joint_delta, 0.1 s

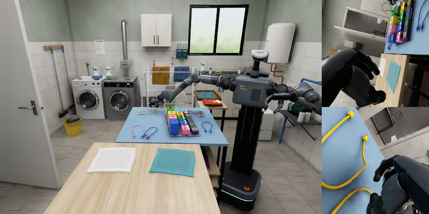R joints 45 97 -111 59 60 -22 76, 302 -911 34, -30 -31 -90, 51 -85 13, 14, tips 17 26 107, 26 67 109, 6 44 75, -13 40 67. L joints 22 72 1 107 -68 60 105, 535 204 320, 63 -20 -75, -1 97 -26, 37, tips 17 -20 124, 26 -73 125, 6 -73 125, -15 -73 121. Torso joints 704. Base. Camera 1830 290 736, -76 -55 -34, -59 81 0

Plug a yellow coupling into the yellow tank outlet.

R470470502477475515547501t499500501i500500500m500500500r500500500 L500500500500500500500499t500500500i500500500m500499500r500500501
